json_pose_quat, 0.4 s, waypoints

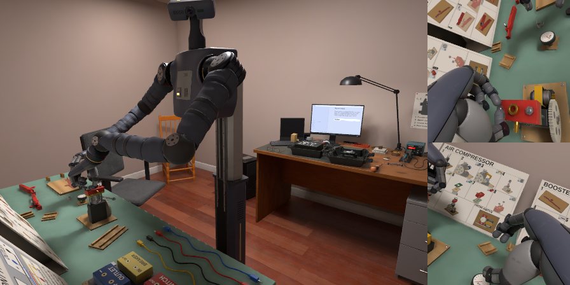R 498 -280 983, 29 51 -81, 83 29 48, 46, tips 15 16 124, 24 77 126, 7 77 126, -10 40 66, -21 39 60. L 517 -50 988, 0 1 -100, -69 72 1, 0, tips 17 -34 106, 19 -55 108, 6 -44 69, -10 -41 61, -21 -40 56. Base. Camera 637 977 1383, -54 -81 -23, -83 56 -2
{"right": {"position": [0.498, -0.280, 0.983], "rotation": [0.017, -0.511, -0.803, -0.307], "gripper": 0.046, "thumb": [0.015, 0.016, 0.124], "index": [0.024, 0.077, 0.126], "middle": [0.007, 0.077, 0.126], "ring": [-0.010, 0.040, 0.066], "little": [-0.021, 0.039, 0.060]}, "left": {"position": [0.517, -0.050, 0.988], "rotation": [0.003, -0.375, 0.927, 0.004], "gripper": 0.000, "thumb": [0.017, -0.034, 0.106], "index": [0.019, -0.055, 0.108], "middle": [0.006, -0.044, 0.069], "ring": [-0.010, -0.041, 0.061], "little": [-0.021, -0.040, 0.056]}, "base": [0.000, 0.000, 0.000]}

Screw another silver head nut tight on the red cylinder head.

{"right": {"middle": [0.007, 0.078, 0.125]}, "left": {"position": [0.517, -0.053, 0.986], "rotation": [0.003, -0.030, 1.000, 0.003], "thumb": [0.018, -0.040, 0.103], "index": [0.020, -0.048, 0.104], "middle": [0.006, -0.044, 0.065], "ring": [-0.010, -0.040, 0.058], "little": [-0.021, -0.040, 0.053]}}
